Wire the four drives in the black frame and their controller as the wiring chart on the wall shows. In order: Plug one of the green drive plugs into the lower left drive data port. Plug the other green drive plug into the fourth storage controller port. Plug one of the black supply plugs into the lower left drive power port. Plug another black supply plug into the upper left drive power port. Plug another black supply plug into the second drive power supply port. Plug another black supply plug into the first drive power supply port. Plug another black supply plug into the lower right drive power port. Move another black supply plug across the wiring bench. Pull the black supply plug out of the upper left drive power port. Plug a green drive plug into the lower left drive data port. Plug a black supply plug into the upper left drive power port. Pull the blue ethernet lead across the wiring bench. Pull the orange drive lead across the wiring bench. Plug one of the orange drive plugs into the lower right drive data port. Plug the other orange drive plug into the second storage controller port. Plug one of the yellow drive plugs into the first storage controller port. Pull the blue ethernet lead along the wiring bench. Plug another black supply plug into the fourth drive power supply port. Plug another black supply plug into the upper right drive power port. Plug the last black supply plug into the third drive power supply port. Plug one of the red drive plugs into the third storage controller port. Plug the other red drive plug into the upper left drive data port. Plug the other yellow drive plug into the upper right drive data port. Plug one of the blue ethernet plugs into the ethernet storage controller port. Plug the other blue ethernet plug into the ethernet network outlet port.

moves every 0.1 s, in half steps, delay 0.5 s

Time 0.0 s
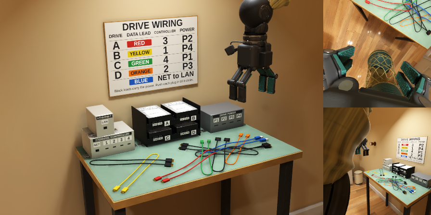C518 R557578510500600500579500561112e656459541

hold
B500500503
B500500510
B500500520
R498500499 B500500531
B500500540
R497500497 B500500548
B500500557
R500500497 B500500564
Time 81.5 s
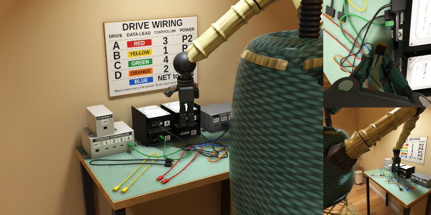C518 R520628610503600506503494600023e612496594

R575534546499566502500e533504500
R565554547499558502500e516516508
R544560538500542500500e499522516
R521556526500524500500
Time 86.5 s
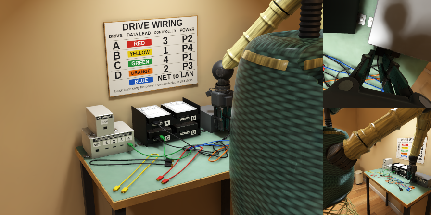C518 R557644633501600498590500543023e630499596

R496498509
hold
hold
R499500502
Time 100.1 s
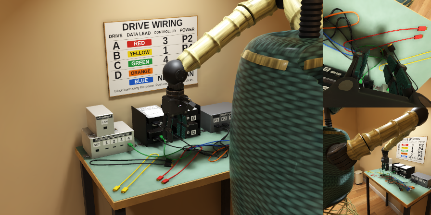C518 R504632577498600504419501441049e604512604

R491532492500482500500e484522506
R498516496
R501506498500498500500
hold
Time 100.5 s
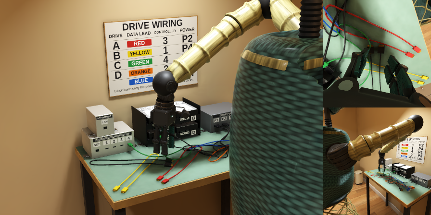C518 R494640568496600502465501406053e592521606

hold
hold
hold
hold
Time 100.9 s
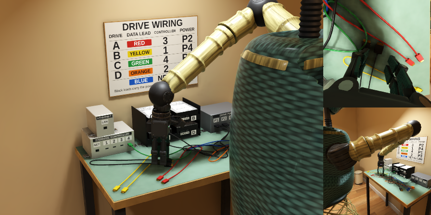C518 R491647566496600501482500402053e587526606

hold
R497500501501500503477
R492502502501500506500
R489502502501498506500
R489502502501498506500
R489500502502498508500
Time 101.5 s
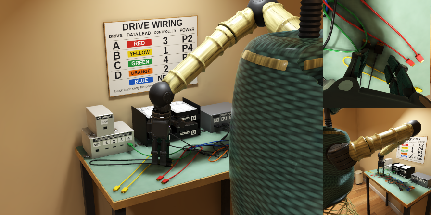C518 R491647566495600501482500402053e587526607

R489502502502498508500
R489502502500498507500
R492504502
R496508502501500503500
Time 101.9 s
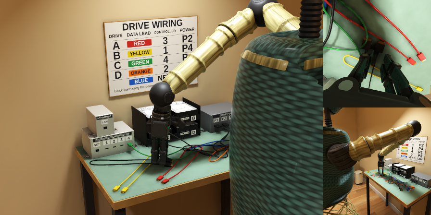C518 R490648566492600502483500402030e587526607

R499510502
R500510500
R498510499
R498512499e499510504
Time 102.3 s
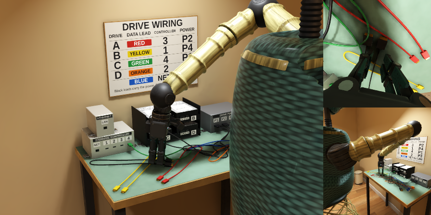C518 R488648567487599502484500401030e588527607

R500508500e498512503
R500500500e498498499
hold
hold
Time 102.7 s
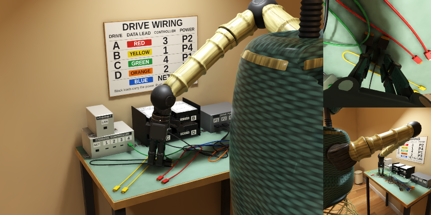C518 R487650567486599502484500401030e587528607

hold
hold
hold
R508500498500500500503
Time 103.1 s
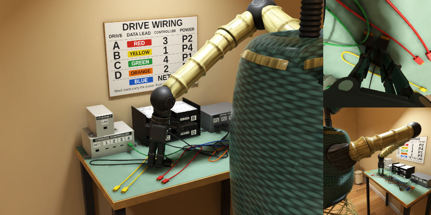C518 R487651567486599503484500401030e587529607

R517500497
R519500496
R518500498
R511500498
R504500498500500500489
hold
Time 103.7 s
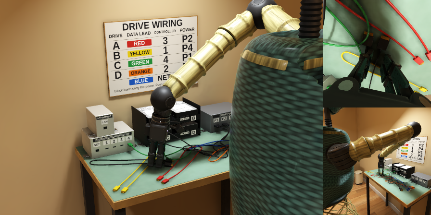C518 R488651567486599502484500401030e587528607

R500500500
hold
R500500500500500500490
R500500500500500500490
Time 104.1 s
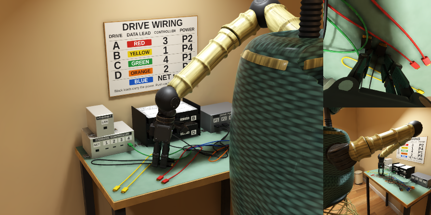C518 R491651567486599502484500401033e590527608

R500500500500500500490
hold
hold
R500472500500502500500e511488498
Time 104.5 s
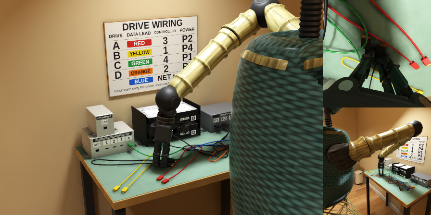C518 R491651567486599502484500401023e590527608

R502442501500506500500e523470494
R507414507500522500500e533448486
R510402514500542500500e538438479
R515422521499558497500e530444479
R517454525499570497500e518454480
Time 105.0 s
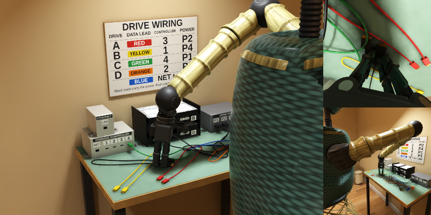C518 R491651567486599502484500401022e590527608

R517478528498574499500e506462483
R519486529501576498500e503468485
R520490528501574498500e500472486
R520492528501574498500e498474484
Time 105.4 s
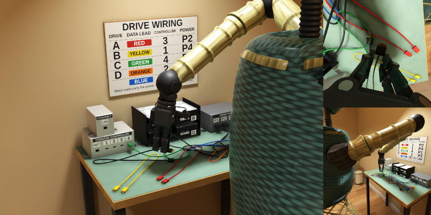C518 R493634568486599505468500405023e597517605

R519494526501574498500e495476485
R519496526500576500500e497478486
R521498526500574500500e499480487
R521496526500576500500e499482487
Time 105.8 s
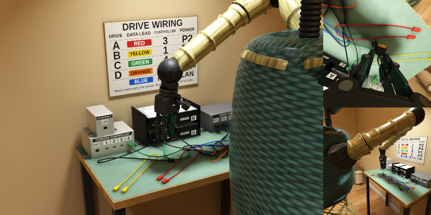C518 R497627574491599511423500436023e600509601

R521498526501574498500e496484488
R519498526499574497500e497484491
R519498526498574499500e498486492
R520498528500576500500e501486491
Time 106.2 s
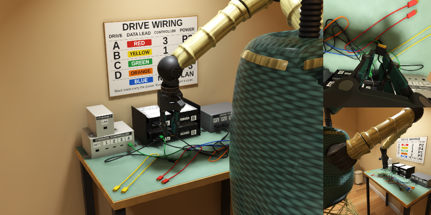C518 R501626580498599514401500487023e599504598

R521500526501576498500e503488492
R520500525501574498500e503490492
R519502526501574498500e504490493
R519502526500574500500e503490495
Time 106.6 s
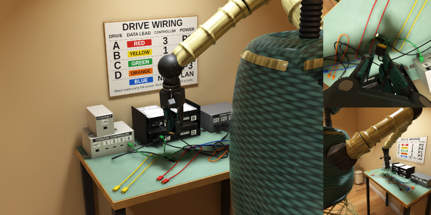C518 R506626586506599512409500542023e599500596

R519504526500574500500e505490496
R517506528500574500500e505492496
R517510528500574500500e505494496
R519512529501574498500e505494496
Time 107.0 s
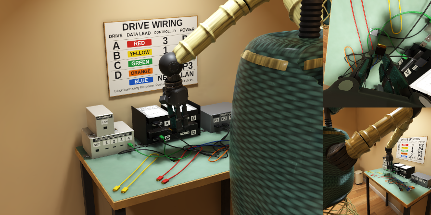C518 R510626592512599507447500585023e600498594

R519514529501574498500e502496497
R516518530500574500500e501498498
R515526531500574500500e497502501
R513534532500572500500e493506503
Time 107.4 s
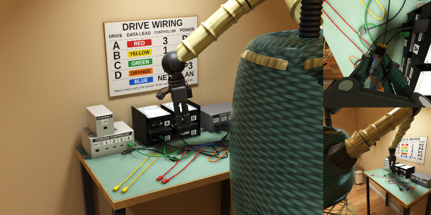C518 R514627598514599499501500600023e601496593

R509540530500562500500e488510507
R507540526503550499500e486514507
R504536519503532499500e486514507
R502530511500518500500
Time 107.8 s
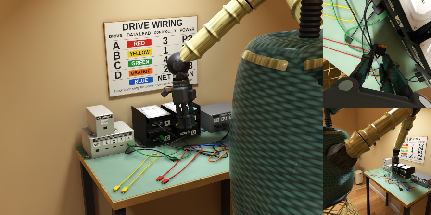C518 R518630604512599492554500584023e602495593

R499514504500508500500
R499504502
hold
hold
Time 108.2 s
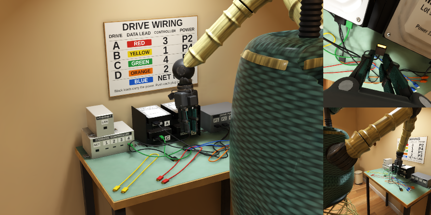C518 R521638611507599488587500550023e600498594

hold
hold
hold
hold
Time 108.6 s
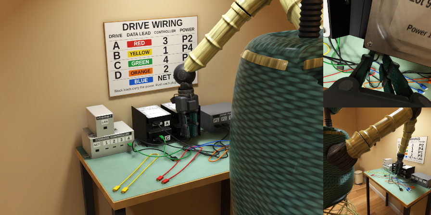C518 R521642612506599488591500543023e598500595

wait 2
R498498506
R497496512502500501500
R497500512
R496504507
R495506504
R497504505
R498502506
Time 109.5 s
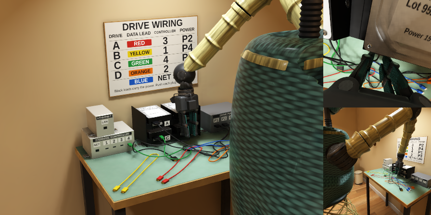C518 R521642613506599488590500543023e598500595

R498500506
R496498507
R493498510
R493498514
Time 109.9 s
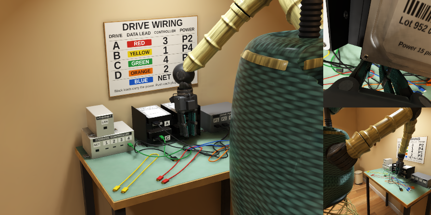C518 R520643615506599488590500543023e597500596

R495496516
R495496516
hold
hold
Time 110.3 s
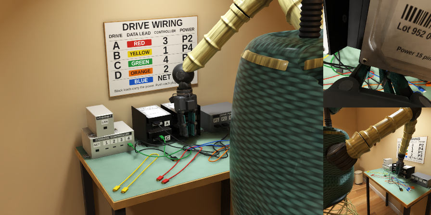C518 R519643616506599488590500543023e597501596

hold
R496494514
R495492516
hold
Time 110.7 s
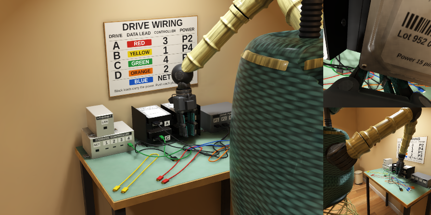C518 R519643616507599486590500543023e597503597

R492492516
hold
R494492517
hold
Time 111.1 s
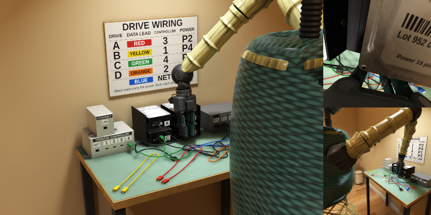C518 R519643616507599486590500543023e597503597

hold
R496494507
hold
hold
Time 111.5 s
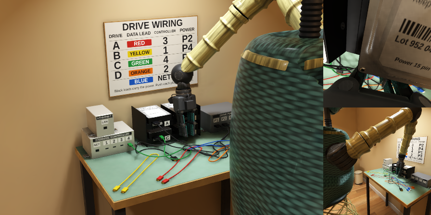C518 R519643617507599486590500543023e597503597

R496496509
R495494511
R494494513
R491492513
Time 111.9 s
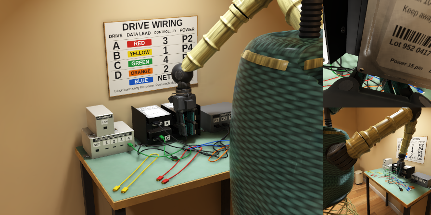C518 R519643618506599488590500543023e597502597

R490492515
R491492518
hold
hold
hold
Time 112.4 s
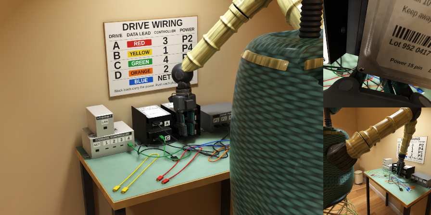C518 R519643618506599488590500543023e596502597

hold
R497494505
R502498497
R503498495
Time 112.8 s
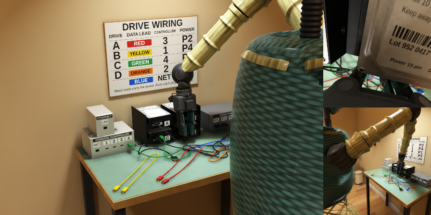C518 R519643618505599490590500543023e596502596

hold
hold
hold
R498504499
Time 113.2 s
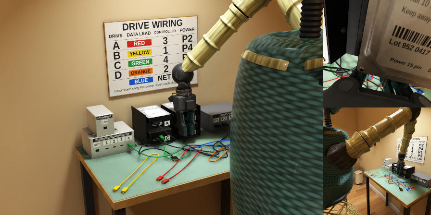C518 R519643618505599490590500543023e596501596

R497508498
hold
R499502502
R498500503e506508506
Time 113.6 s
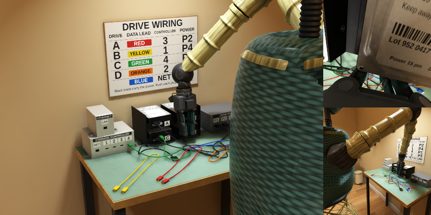C518 R519643618506599488590500543023e597501596

R497500505e506508506
R497500505e501504503
R497498508e501504503
R496498509e501506503
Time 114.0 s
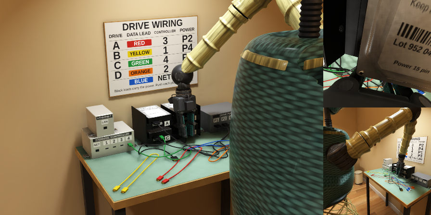C518 R519644618506599488590500543023e596502597

R495496511
R495496511
hold
hold
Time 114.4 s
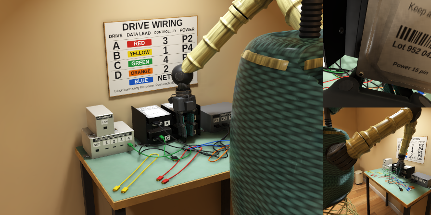C518 R518644618505599489590500543023e596503597

R499498502
R502498497
R502496497
hold
